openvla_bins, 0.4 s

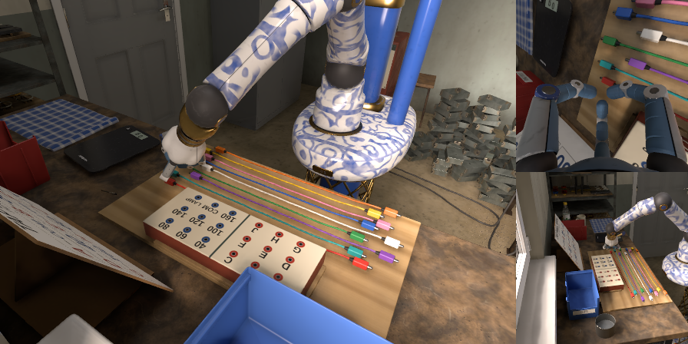R -200 -16 784, -44 39 81, 54 83 -11, 17, tips 0 -17 133, 14 8 132, -14 8 132. Base. Camera 521, 3 -82 -58

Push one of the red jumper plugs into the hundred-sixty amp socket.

128 132 131 128 128 128 31 128 128 128 128 128 128 128 128 128 128 128 128
